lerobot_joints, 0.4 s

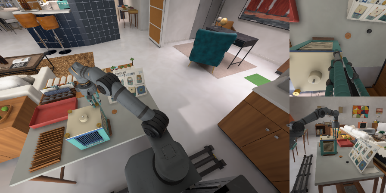R joints -1 -35 57 43 -29 96 -37, 616 297 242, -1 0 -100, 70 -72 -1, 36. Torso joints 822. Base. Camera 13 139 874, 62 -25 -74, -37 -93 0
{"j1.pos": -1.1, "j2.pos": -35.0, "j3.pos": 57.3, "j4.pos": 42.9, "j5.pos": -28.5, "j6.pos": 95.7, "j7.pos": -37.1, "grip.pos": 28, "t1.pos": 821.7, "forward.pos": 0.0, "left.pos": 0.0, "turn_left.pos": 0.0}

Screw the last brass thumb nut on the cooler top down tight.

{"j1.pos": -1.7, "j2.pos": -34.3, "j3.pos": 56.7, "j4.pos": 44.3, "j5.pos": -28.1, "j6.pos": 94.3, "j7.pos": -87.9, "grip.pos": 28, "t1.pos": 821.8, "forward.pos": 0.0, "left.pos": 0.0, "turn_left.pos": 0.0}
